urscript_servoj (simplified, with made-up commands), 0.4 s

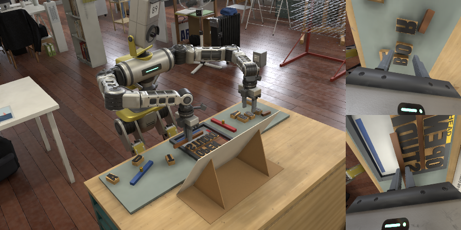R joints 99 23 -103 94 -83 80 -20, 449 -61 74, 0 0 -100, 100 -1 0, 12. L joints 77 59 -74 94 84 -95 -60, 467 325 74, 0 -1 -100, 100 -7 0, 53. Torso joints 381. Base. Camera 1405 -774 904, -71 48 -51, 60 79 -10
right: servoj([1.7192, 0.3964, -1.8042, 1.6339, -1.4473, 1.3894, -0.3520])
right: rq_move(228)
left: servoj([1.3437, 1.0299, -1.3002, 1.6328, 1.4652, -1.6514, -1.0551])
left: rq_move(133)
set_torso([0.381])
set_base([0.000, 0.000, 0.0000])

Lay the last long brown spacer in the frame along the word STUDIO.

right: servoj([1.7067, 0.2159, -1.8052, 1.5816, -1.4351, 1.3686, -0.2312])
right: rq_move(240)
left: servoj([1.3422, 1.0388, -1.2994, 1.6258, 1.4624, -1.6509, -1.0733])
set_torso([0.382])
set_base([0.000, 0.000, -0.0004])
